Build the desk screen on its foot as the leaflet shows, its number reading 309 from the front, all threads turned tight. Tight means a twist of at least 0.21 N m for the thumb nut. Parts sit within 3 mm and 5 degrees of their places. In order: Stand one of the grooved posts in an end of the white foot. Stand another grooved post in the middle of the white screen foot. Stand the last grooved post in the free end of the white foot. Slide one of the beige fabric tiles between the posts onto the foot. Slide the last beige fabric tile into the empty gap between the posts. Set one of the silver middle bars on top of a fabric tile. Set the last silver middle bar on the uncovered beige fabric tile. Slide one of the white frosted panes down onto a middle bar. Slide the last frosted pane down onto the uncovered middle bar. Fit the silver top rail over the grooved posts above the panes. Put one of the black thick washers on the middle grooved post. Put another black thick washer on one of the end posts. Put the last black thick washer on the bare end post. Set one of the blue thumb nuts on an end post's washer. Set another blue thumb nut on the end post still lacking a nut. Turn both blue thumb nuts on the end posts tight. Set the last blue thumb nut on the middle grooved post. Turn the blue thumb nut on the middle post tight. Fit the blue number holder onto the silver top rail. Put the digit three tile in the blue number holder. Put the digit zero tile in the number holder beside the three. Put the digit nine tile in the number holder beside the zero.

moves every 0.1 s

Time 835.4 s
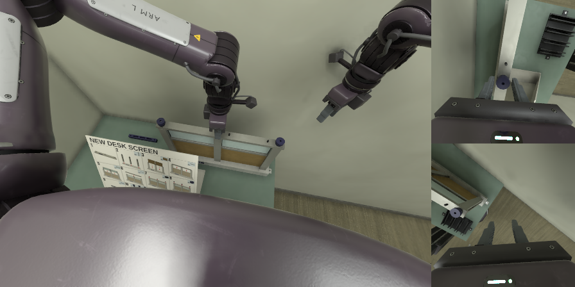C561 R587608337500600500586500551038e614521270 L502625332500600500501500400038e438518319

L499499499500442500500
L498500499500442500500e496513505
L498500499501442500500
L499500498501442500500
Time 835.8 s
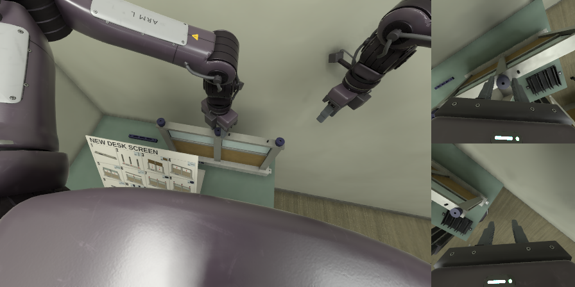C561 R587608337500600500586500551038e614521270 L502625332500600500578500437038e435524321

L499499498500442500500e498513504
L499499499500441500500
L499500499500442500500e499508502
L498500499500442500500e502501500
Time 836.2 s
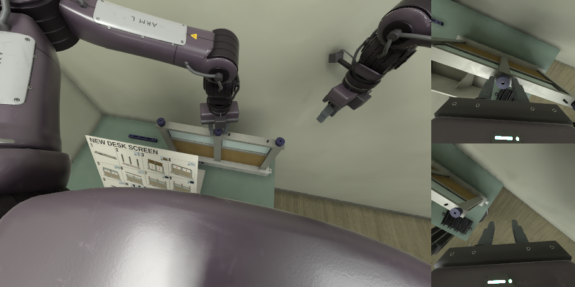C561 R587608337500600500586500551038e614521270 L502625332500600500598500521038e433529322

L499499499501442500500
L499499499501442500500e503499500
L498500499500442500500
L499499499500442500500e503498500
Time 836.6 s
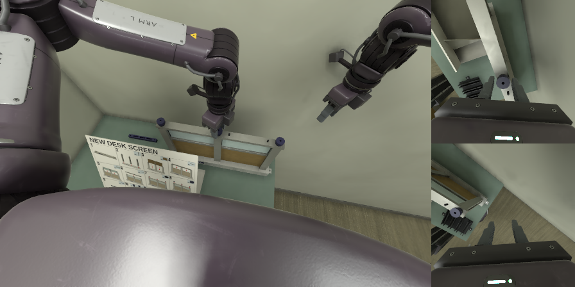C561 R587608337500600500586500551038e614521270 L502625332500600500546500589038e433529322

L499500499500442500500e503498500
L499499499500442500500e502499500
L499499499500442500500e501502501
L499499499500442500500e500506502
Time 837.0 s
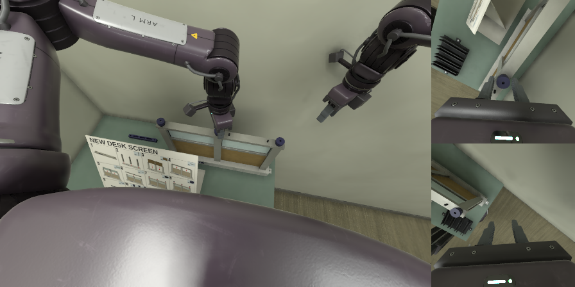C561 R587608337500600500586500551038e614521270 L502625332500600500460500592038e434529322

L498500498500442500500e501500500
L498500499500442500500e501500500
L499499499501446500462
L499499499500466500500
